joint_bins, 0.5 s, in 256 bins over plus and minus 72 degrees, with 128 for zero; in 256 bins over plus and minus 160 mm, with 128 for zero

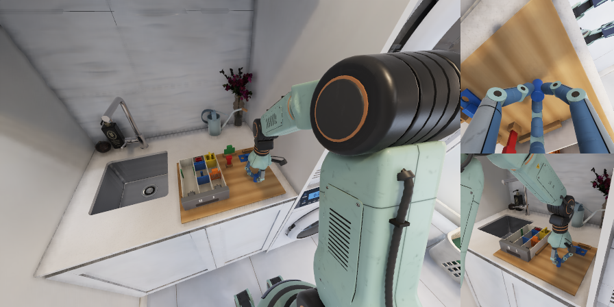R joints 8 15 112 2 46 -124, 424 -62 63, 0 0 -100, -42 91 0, 15, tips 0 -14 146, 12 8 146, -15 8 146. Torso joints 274. Base. Head -18 43. Camera 51 184 609, 69 -22 -69, -31 -95 0

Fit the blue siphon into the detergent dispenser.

128 126 127 128 131 128 1 128 128 128 128 128 128 128 128 128 128 128 128 128 128 128
